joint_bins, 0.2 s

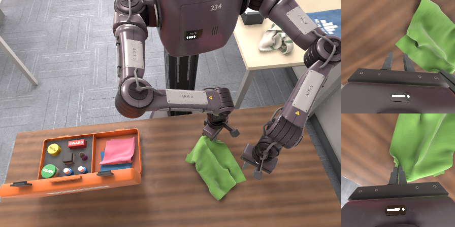R joints 83 13 -111 101 -65 -16 142, 386 8 34, 8 6 -99, 56 -83 0, 3. L joints 80 22 -97 73 -71 -6 -85, 557 87 64, 7 -7 -99, -71 -70 0, 29. Torso joints 764. Base. Camera 740 -258 939, -49 11 -86, 25 97 -2

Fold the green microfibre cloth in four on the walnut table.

128 128 128 128 128 128 128 11 123 111 124 106 131 129 127 68 128 128 128 128
